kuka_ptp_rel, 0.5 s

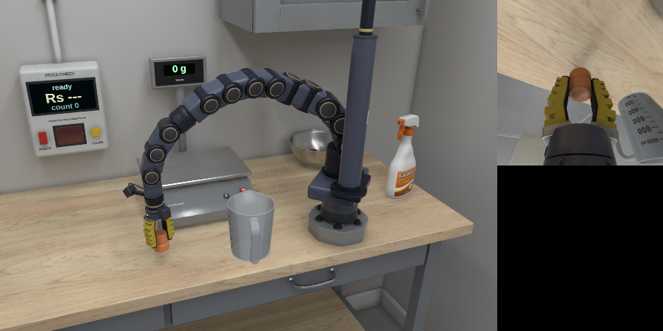R joints -25 22 -15 15 16 19 62, 360 342 78, -5 -2 -100, -33 -94 4, 30. Camera -246 1134 721, 38 -82 -42, -91 -42 1

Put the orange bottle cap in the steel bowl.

PTP_REL {A1 5.29, A2 -2.01, A3 4.92, A4 1.40, A5 -0.48, A6 6.40, A7 -16.00}
GRIP(19.7)
